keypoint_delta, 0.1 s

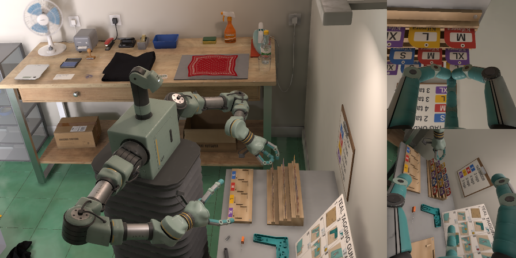R -7 1105 1211, 64 20 74, 74 -40 -54, 142, tips 0 -82 147, 71 41 147, -71 41 147. L 258 1272 1650, 70 71 -7, -27 35 90, 5, tips 0 9 133, 9 -5 133, -11 -7 146. Base. Camera 1383, -4 55 83, 100 8 0

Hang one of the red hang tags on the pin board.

R500500500500500500500500500 L498505500502498496500501504t500500500i500500499m500500501
